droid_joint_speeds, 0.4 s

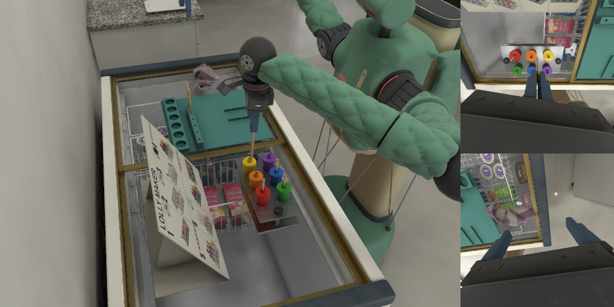R joints -11 117 24 104 119 -94 23, 631 -555 273, 0 0 -100, 0 -100 0, 110. L joints 125 56 -100 113 -64 100 -138, 643 269 263, 0 0 -100, -28 -96 0, 5. Torso joints 473. Base. Camera 967 1026 906, -24 -70 -67, -95 32 0

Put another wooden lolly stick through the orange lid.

[0.00, 0.00, 0.00, 0.00, 0.00, 0.00, 0.00, 0.00, -0.05, 0.10, -0.01, 0.07, -0.07, -0.02, -0.04, 1.00, 0.000, 0.000, 0.000, 0.000]
